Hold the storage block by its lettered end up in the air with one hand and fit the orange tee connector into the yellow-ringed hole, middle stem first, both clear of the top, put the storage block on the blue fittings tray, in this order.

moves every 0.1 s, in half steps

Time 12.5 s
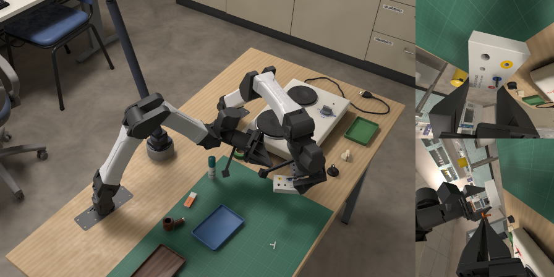C545 R545767493592513463499595531002 L570783479540592500503499600056

R574488509
R565502497491492506500 L496476522
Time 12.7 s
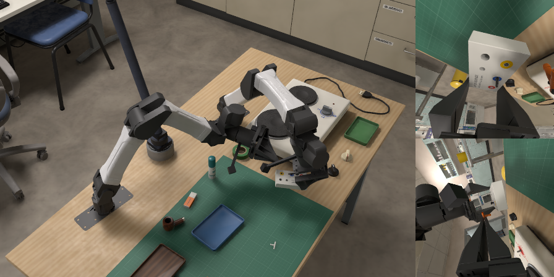C545 R551763494593512466498596527002 L572782483538592501507496600056

R555516487495496507500
R539524487497500506500
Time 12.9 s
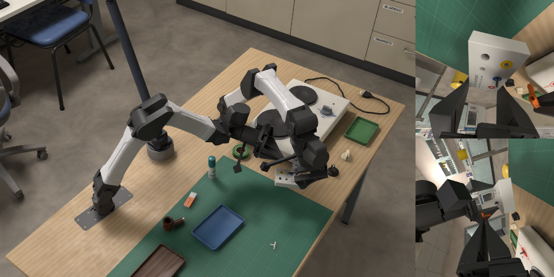C545 R555762494594511467498596526002 L572782483538593501508495600056

hold
R515520495497500506500
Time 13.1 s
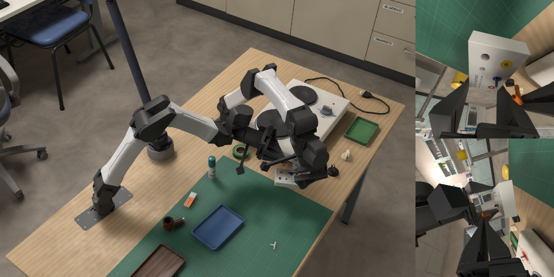C545 R556763493593512466497596526002 L572782483538593501509495599056

hold
hold
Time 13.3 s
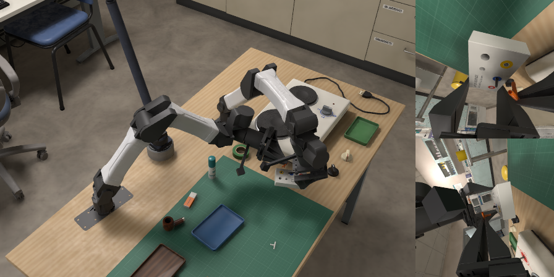C545 R557764493593512466497597526002 L572782484537593501509495599056

R510510500
R508512499
R500524498502504500500
R491536494504508499500
R487542494504510499500
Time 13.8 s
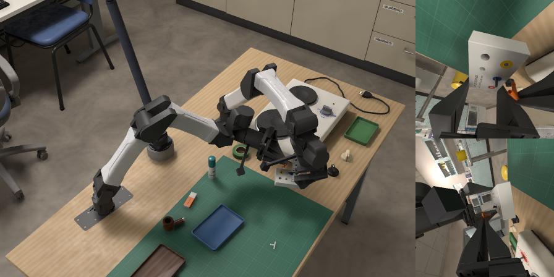C545 R556764493593512466497596526002 L572782484537593501509495599056

R485548491
R486552489
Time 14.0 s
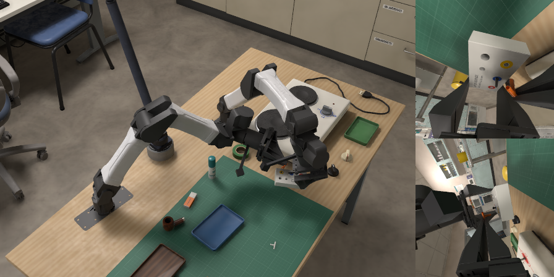C545 R556764493593512465498596527002 L572782484537593501509495599056

R488550490
R491544492501506504500
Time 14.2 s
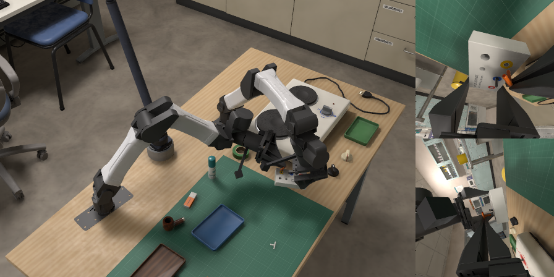C545 R555767492593512464498596528002 L572782484537593501509495599056

hold
hold
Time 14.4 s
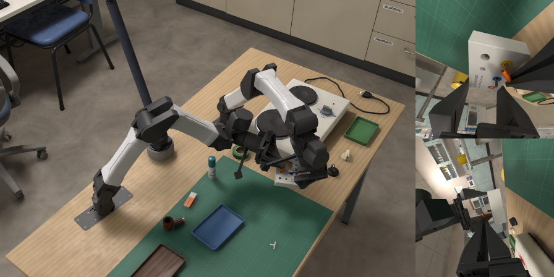C545 R555767492592512464498596528002 L572782484537593501509495599056

hold
R496530499499500508500 L498478500496500499500
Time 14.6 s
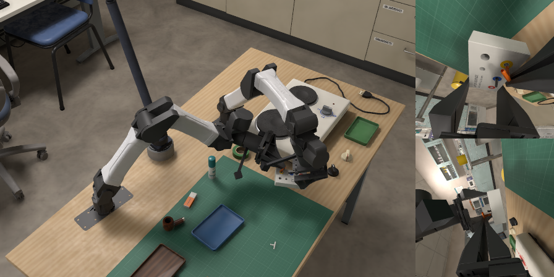C545 R555767492592512464498596528002 L572782484537593501509495599056

R495532503496498513500 L499480494494500499500
R497532508496494513500 L495482493494500501500
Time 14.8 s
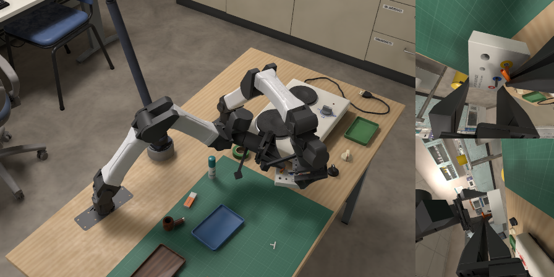C545 R555767492592512464498596528002 L572782484537593501509495599056

R500532510498492514500 L489482494493500503500
R502528511 L485482493493500505500
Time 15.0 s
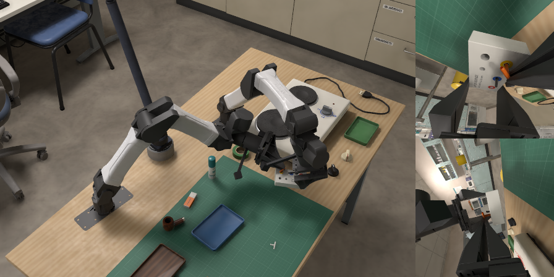C545 R555768492592514464497596528002 L571782483537593501509495599056

R504524511498492510500 L481484493495502507500
R506520513501492506500 L479484494
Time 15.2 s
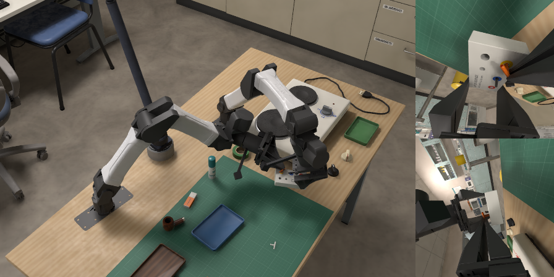C545 R555769492592515465495596527002 L571782483537593501509495599056

R508518514501490504500 L476484496494502509500
R509514516 L472484495494502511500
R509516516 L472482495
R502530513500492510500 L489478496493500503500
R495544507497496516500 L505472495492500497500
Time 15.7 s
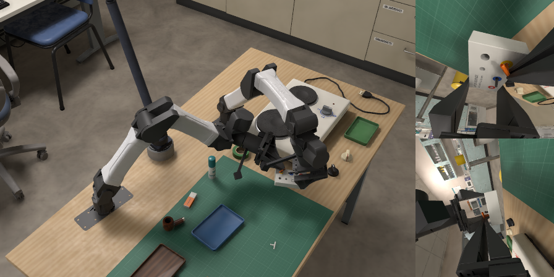C545 R555769493592515465495596527002 L571782483537593501509495599056

R491554506497496518500 L507470493491500494500
R491560506497496520500 L507468493
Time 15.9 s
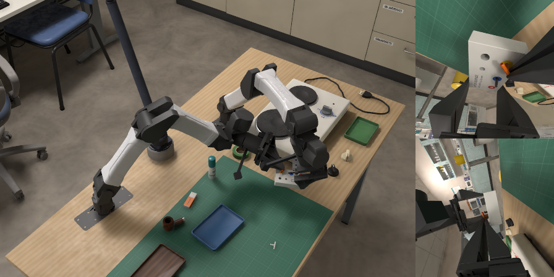C545 R555770493592516465494596527002 L571782483537593501509495599056

R491558505 L507468493
R491556505 L505468493489500496500
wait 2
R495530503498498510500 L501478492492500497500
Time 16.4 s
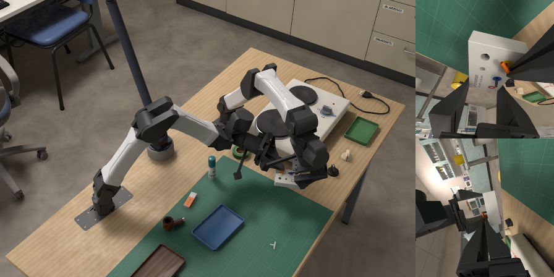C545 R555770493592516465493596527002 L571782483537593501509495599056

R498508502499498504510 L499488494496500497500
R498504502500500502506 L499490494
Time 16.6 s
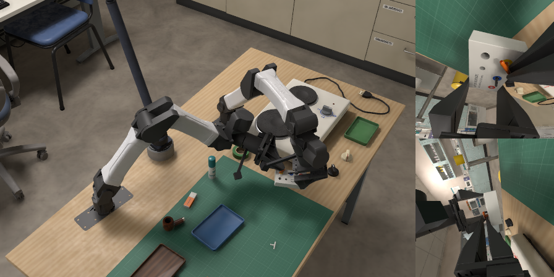C545 R555770493592516465494596527012 L571782483537593501509495599056

R495506503 L501490496
R483504505501502504500
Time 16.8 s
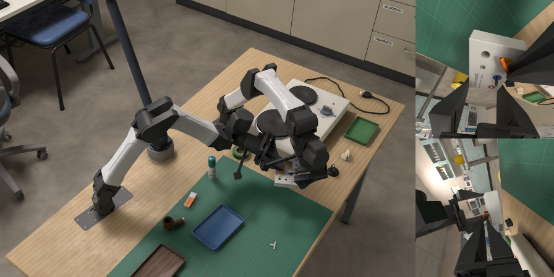C545 R555770493592516465494596527007 L571782483537593501509495599056

R468502509501504506500
R454498520501506506500
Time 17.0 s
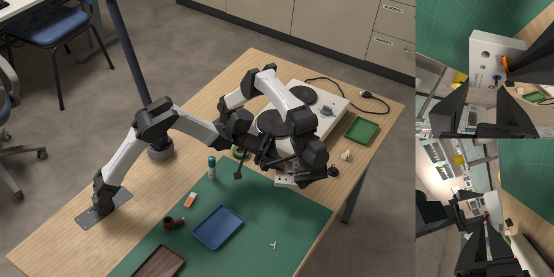C545 R555770493592516465494596527007 L571782483537593501509495599056

R441492534499506506500
R439482546499502504500
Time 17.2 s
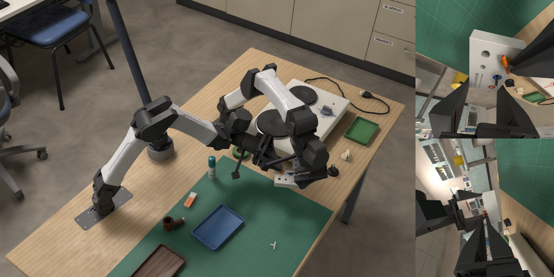C545 R552770494592517464492596527007 L571782483537593501509495599056

R446476551500500502500
R460474540500498500500
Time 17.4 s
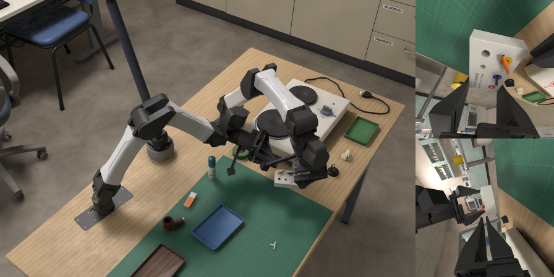C545 R549770498592518465491596527007 L571782483537593501509495599056

hold
hold
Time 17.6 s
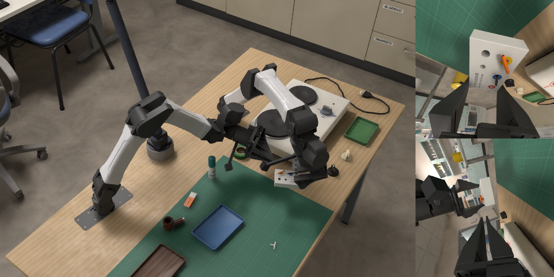C545 R547769502592518466491596527007 L571782483537593501509495599056

hold
R454494484510510504500 L501490494
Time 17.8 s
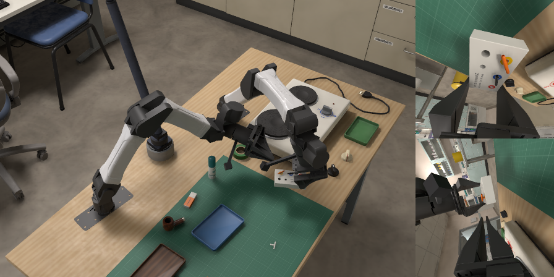C545 R547768502592518466491596527007 L571782483537593501509495599056

R421498478521516510500 L501490494496500497500
R385498472534520514500 L502488490494504497500
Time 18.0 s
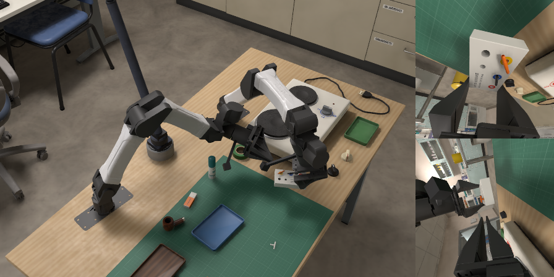C545 R545769501592520466490595528007 L571782483537593501509495599056

R361496471544522518500 L501486484492510497500
R354498478555520522500 L485482469488526498500
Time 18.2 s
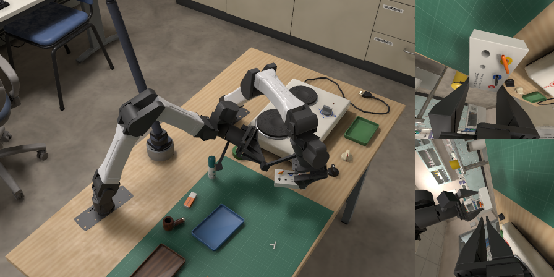C545 R538769500590526464488593536007 L571782483537593501509495599056

R349510479560518527508 L465480455484544497500
R345528471565522534500 L437480442482564499500
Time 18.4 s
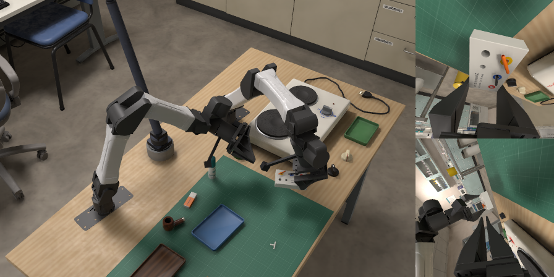C545 R530766499588531465488587547011 L571783482538593499513496599056

R336544463568524540510 L408480435482582499500
R325550457571528547500 L393474428480596498500
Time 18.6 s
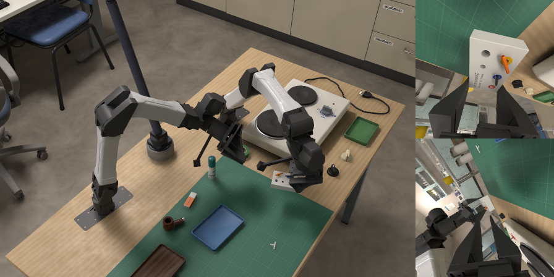C545 R522766497585540467486580559021 L567784480536593494526497597056

R312548449574532550507 L389472426478602496500
R299542442578536550500 L389474430480604497500
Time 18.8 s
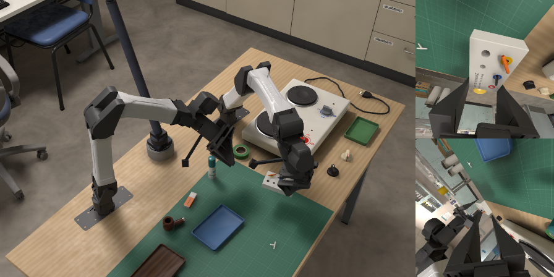C545 R512767494581551470483569570028 L559784476533593484544499590056

R288536438582540553507 L389478436482606497500
R276534444584538553500 L390482442484606497500
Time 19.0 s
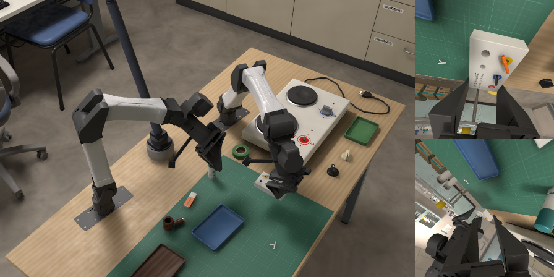C545 R505767491576559472483559579035 L554784473530593478558501582056

R273534454584536555506 L390484446484606497500
R273534462583530557500 L390490442486606498500
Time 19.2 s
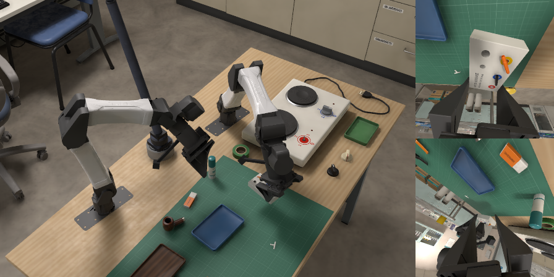C545 R490767484567571478488540591041 L545785469523592469577502564056

R282530470580524555500 L391494436486606498500
R317522476567520544500 L392496434486606498500
